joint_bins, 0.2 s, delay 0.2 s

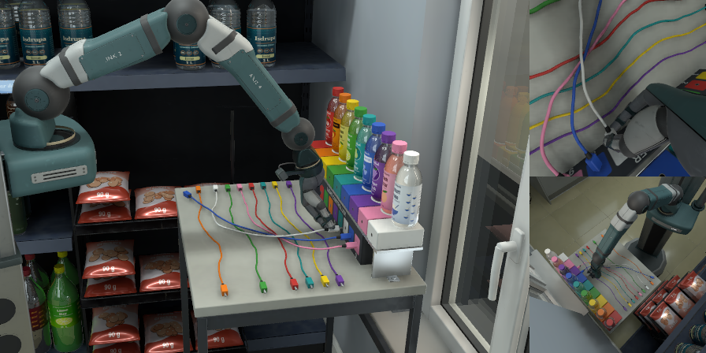R joints 21 58 84 18 -109, 634 -261 44, 22 -69 -69, 23 72 -65, 1, tips 15 36 124, 16 59 125, 7 45 63. Torso joints 733. Base. Camera -174 -1384 752, 45 80 -39, 87 -48 1

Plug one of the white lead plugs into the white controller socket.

128 130 123 130 128 2 128 128 128 128 128 128 128 128 128 128 128 128 128
